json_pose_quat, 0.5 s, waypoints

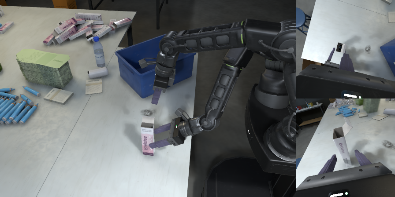R 571 141 860, 82 -1 -57, -2 -100 0, 70. L 572 103 1048, 22 1 -98, 4 -100 0, 0. Camera 441 822 1714, 16 -73 -67, -98 -19 -3
{"right": {"position": [0.571, 0.141, 0.860], "rotation": [0.004, 0.885, -0.007, 0.465], "gripper": 0.070}, "left": {"position": [0.572, 0.103, 1.048], "rotation": [0.004, -0.994, -0.021, -0.111], "gripper": 0.000}}

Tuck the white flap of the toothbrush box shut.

{"right": {"position": [0.603, 0.141, 0.838], "rotation": [0.006, 0.887, -0.008, 0.462], "gripper": 0.057}, "left": {"position": [0.605, 0.063, 1.008], "rotation": [0.001, -0.985, 0.000, -0.174]}}
